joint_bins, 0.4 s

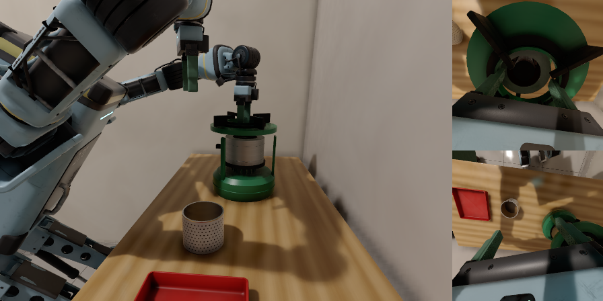R joints 159 38 -83 106 -54 107 -104, 402 -159 359, 0 0 -100, 0 100 0, 110. L joints 142 4 -94 56 -73 98 -158, 603 17 241, -1 0 -100, 52 85 -1, 90. Torso joints 300. Base. Camera 334 -757 361, 25 93 -26, 97 -26 1

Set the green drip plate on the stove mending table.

128 129 128 128 128 128 128 255 131 179 132 181 127 131 131 223 128 128 128 128
